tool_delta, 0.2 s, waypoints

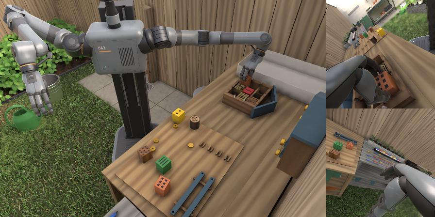R -517 622 727, 1 100 0, 37 -1 -93, 96, tips 17 -13 122, 29 106 123, 6 107 125, -18 107 121. L 454 836 1146, 0 100 2, 70 -1 72, 47, tips 17 -14 124, 26 -78 125, 6 -78 125, -14 -43 56. Base. Camera 946, -4 68 73, 100 5 0

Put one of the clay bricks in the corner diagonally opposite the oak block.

R500500500500499501500t500500500 L500500504501500499486t505460488i498520496m500520494r500500500 B500500500
